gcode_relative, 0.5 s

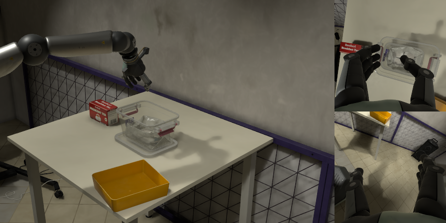R 536 -43 941, 11 88 -46, 91 10 41, 126, tips 0 -75 145, 23 74 147, 0 74 147, -23 74 147. L 163 1002 990, -21 47 -86, 98 11 -18, 47, tips 0 33 145, 23 -31 147, 0 -31 147, -23 -31 147. Camera 1451 -94 1591, -66 64 -39, 70 72 0

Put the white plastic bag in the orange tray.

T1 G91 G1 X0.0 Y0.1 Z0.0
T2 G91 G1 X-4.5 Y2.5 Z-48.0 A-0.6 B0.1 C0.1 S46.7
